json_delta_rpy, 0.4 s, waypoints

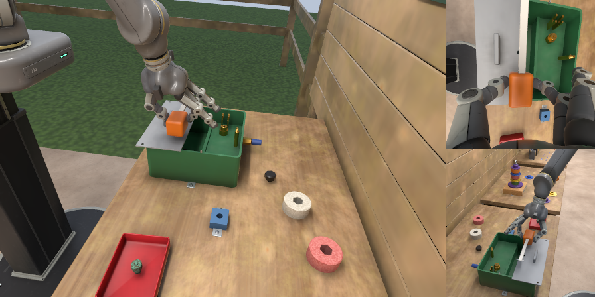R 506 36 182, 15 31 -94, 99 -1 15, 42, tips 0 -34 175, 30 107 171, 0 32 177, -30 105 171. Base. Camera 693 -637 565, -6 82 -58, 99 12 6

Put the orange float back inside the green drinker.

{"arm": {"position": {"x": 69.5, "y": 8.5, "z": 10.0}, "rotation": {"roll": 0.1, "pitch": 0.1, "yaw": 0.0}, "grip": 0.18, "thumb": {"thumb_x": 0.0, "thumb_y": 15.5, "thumb_z": -4.1}, "index": {"index_x": 0.0, "index_y": -4.9, "index_z": 2.7}, "middle": {"middle_x": 0.0, "middle_y": -22.5, "middle_z": -7.0}, "ring": {"ring_x": 0.0, "ring_y": -10.6, "ring_z": 5.0}}}
